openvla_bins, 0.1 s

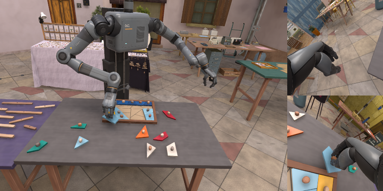R -194 119 968, -8 87 49, -20 47 -86, 8, tips 16 33 123, 25 58 125, 6 57 124, -14 43 56. L 514 -83 1279, -6 87 49, -84 -30 44, 27, tips 17 -25 123, 25 -68 125, 6 -69 125, -13 -40 67. Base. Camera 674, 6 -87 -49

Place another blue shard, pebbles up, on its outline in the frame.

146 125 136 130 111 118 0 128 128 128 128 128 128 128 128 128 128 128 128 128 128 128 128 128 128 71 128 128 128 128 128 128 128 128 128 128 128 128 128 128 128
